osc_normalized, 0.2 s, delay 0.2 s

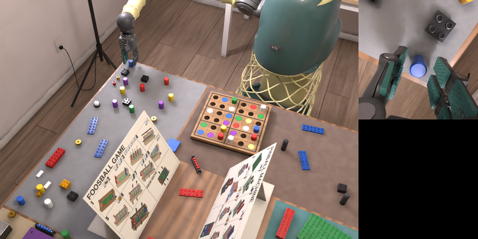R 614 -605 48, 1 1 -100, 38 -93 0, 42. Base. Camera 1732 514 1373, -53 -38 -76, -58 81 -1

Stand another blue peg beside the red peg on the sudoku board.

[0.002, -0.002, -0.007, 0.000, 0.000, 0.000, 0.26, 0.000, 0.000, 0.000]
